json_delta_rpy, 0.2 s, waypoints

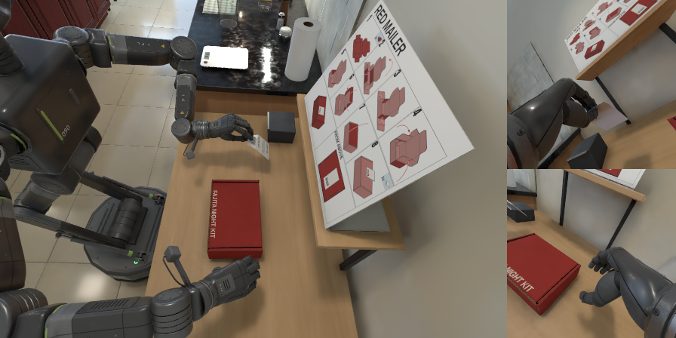R 597 -326 958, 6 40 -91, 90 37 22, 54, tips 15 12 124, 21 81 126, 4 81 125, -12 82 122, -27 84 109. L 591 97 980, 86 11 -49, -49 -3 -87, 0, tips 15 -41 123, 20 -51 125, 5 -52 125, -12 -47 120, -27 -50 110. Base. Camera 609 -492 1647, 1 57 -82, 99 9 7

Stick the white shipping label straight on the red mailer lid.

{"right": {"position": {"x": 7.0, "y": 7.8, "z": 0.6}, "rotation": {"roll": -6.4, "pitch": 0.9, "yaw": 8.5}, "grip": 0.62, "thumb": {"thumb_x": 0.1, "thumb_y": -3.3, "thumb_z": 0.0}, "index": {"index_x": 0.0, "index_y": 3.2, "index_z": 0.0}, "middle": {"middle_x": 0.0, "middle_y": 2.5, "middle_z": 0.0}, "ring": {"ring_x": 0.0, "ring_y": 2.3, "ring_z": 0.0}, "little": {"little_x": 0.4, "little_y": 2.6, "little_z": 0.0}}, "left": {"position": {"x": -6.3, "y": -51.0, "z": -1.3}, "rotation": {"roll": 0.0, "pitch": 0.0, "yaw": 0.4}, "thumb": {"thumb_x": 1.2, "thumb_y": -11.1, "thumb_z": -4.0}, "index": {"index_x": -0.4, "index_y": 8.6, "index_z": -3.5}, "middle": {"middle_x": 0.1, "middle_y": 2.9, "middle_z": -1.4}, "ring": {"ring_x": -0.5, "ring_y": -0.4, "ring_z": 0.4}, "little": {"little_x": 0.0, "little_y": 0.1, "little_z": 0.0}}}
